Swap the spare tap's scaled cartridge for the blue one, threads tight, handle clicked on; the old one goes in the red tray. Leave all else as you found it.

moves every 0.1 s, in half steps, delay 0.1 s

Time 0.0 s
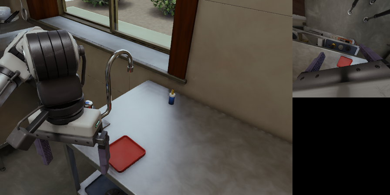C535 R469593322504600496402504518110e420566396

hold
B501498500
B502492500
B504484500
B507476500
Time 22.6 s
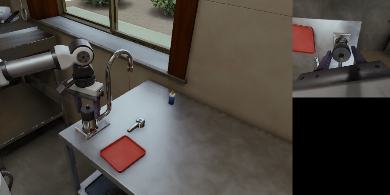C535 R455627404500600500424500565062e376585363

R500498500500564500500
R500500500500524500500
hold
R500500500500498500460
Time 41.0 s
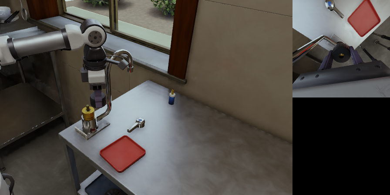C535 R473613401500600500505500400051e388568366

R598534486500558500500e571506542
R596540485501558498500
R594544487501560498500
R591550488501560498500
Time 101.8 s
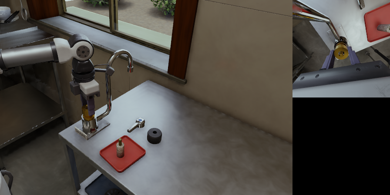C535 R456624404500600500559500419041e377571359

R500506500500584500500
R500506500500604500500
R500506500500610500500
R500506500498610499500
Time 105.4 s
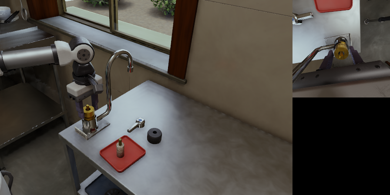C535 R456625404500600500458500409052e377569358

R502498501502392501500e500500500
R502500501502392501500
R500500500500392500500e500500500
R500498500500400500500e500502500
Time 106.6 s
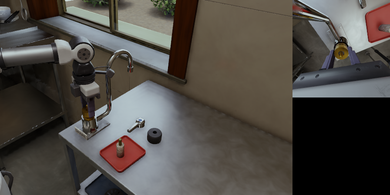C535 R456625404500600500560500420041e377567358

R501500498500500500490
R501500498500500500490
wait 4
R501500498500546500500
R501500498500590500500
R501500498500608500500
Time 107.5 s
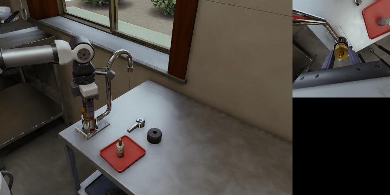C535 R456625404500600500533500405041e377570359

R500500500498608499500
R500500500498608499500
R500502500498608499500
R500502500498608499500
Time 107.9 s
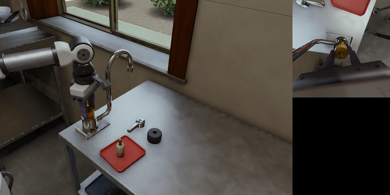C535 R456625404500600501446501416041e376577361

R500502500498608499500
R499502502498608499500
R499502502498608499500e500498500
R499502502498608501500
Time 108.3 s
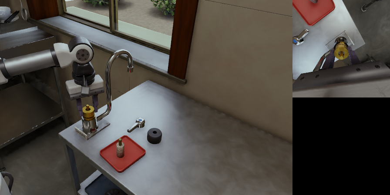C535 R455625404500600500404500471041e376581361

R499502502498608501500e499506502
R499502502498608499500
R499502502500608500500
R499502502500608500500
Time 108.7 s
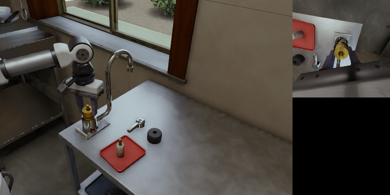C535 R455625404500600500412500548041e376584362

R499502502500602500511
R499502502500564500500
hold
R501502502500504500500
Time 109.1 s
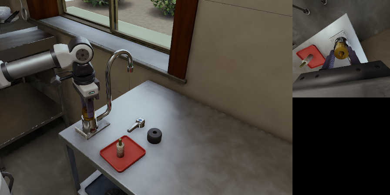C535 R455625404500600500445500584045e376587363

hold
R500500500
R501498498500492500500
R500498500500454500500
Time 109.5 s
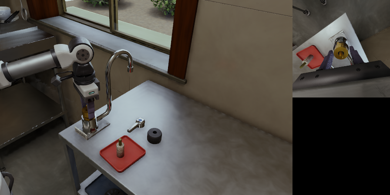C535 R455625404500600500444500583052e377587363

R500500500500414500500e498472493
R500500500500396500500e496442484
R500500500500392500500
R500500500500392500500
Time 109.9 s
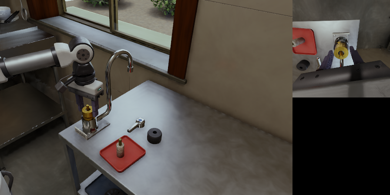C535 R455625404500600500404500527052e376578361

R500500500500392500500e503466490
R500500500500392500500e502476492
R500498500502392501500
R500500500500392500500
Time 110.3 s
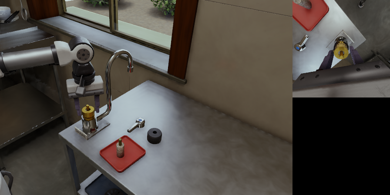C535 R455625404500600500414500449052e376572359

R500500500500392500500
R500500500500392500500
R500500500502392501500e503486497
R502500501502392501500e499508504
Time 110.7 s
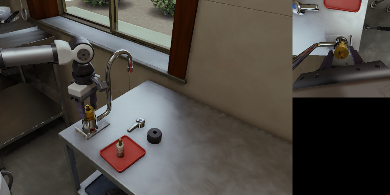C535 R455625404500600500486500401052e377567357

R502500499500392500500e499510504
R500500500500392500500e502500501
R500500500500400500500e499510504
R500500500500438500500
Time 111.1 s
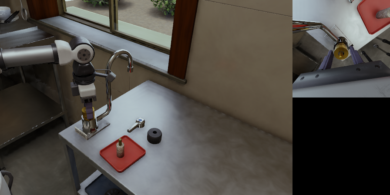C535 R456625404500600500557500418052e377569358

R500500500500478500500
R500500500500496500500
R500500500500500500460
R500500500500500500460
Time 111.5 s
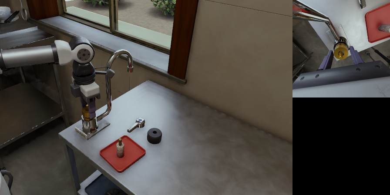C535 R456625404500600500560500420052e377569358

R500500500500500500460
R500500500500500500460
R501500498500500500490
R501500498500500500490
R501500498500500500490
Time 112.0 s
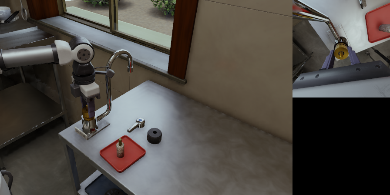C535 R456625404500600500560500420041e377569358

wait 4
R501500498500546500500
R501500498500590500500
R501500498500608500500
R500500500498608499500
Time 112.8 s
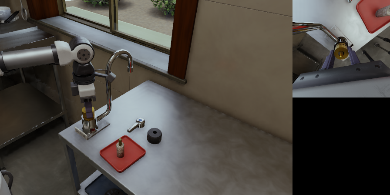C535 R456625404500600500513500401041e376573360

R500500500498608499500
R500500500498608499500
R500500500498608499500
R500500500498608499500
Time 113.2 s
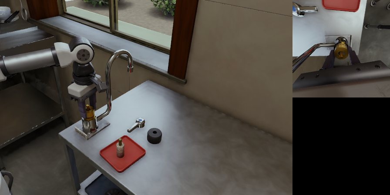C535 R456625404500600501438500422041e376579361

R499500502498608499500e499510502
R499500502498608499500e501492498
R499500502498608499500
R499500502500608500500e499508502
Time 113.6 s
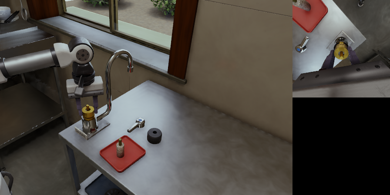C535 R455625404500600500400500500041e376581362

R499500502500608500500e501490498
R499500502500608500500
R499500502500608500500
R499500502500600500511
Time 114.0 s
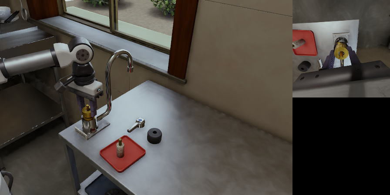C535 R455625404500600500424500565041e376582362

R499500502500564500500
R499500502500524500500
hold
hold
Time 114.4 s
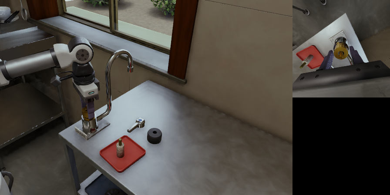C535 R455625404500600500445500584052e376584362

hold
R500500500500492500500
R500500500500456500500
R500500500500416500500
R502500501500396500500e498468491
